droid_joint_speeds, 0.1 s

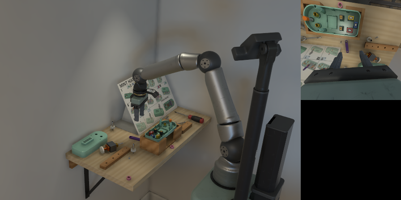R joints 26 27 29 95 -14 62 -4, 562 -38 162, 0 0 -100, -20 98 0, 54. Torso joints 529. Base. Camera -376 1331 1080, 48 -75 -44, -83 -55 4

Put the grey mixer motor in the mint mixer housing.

[-0.29, 0.37, 0.23, -0.29, -0.34, 0.07, -0.81, 0.51, 0.000, 0.000, 0.000, 0.00]
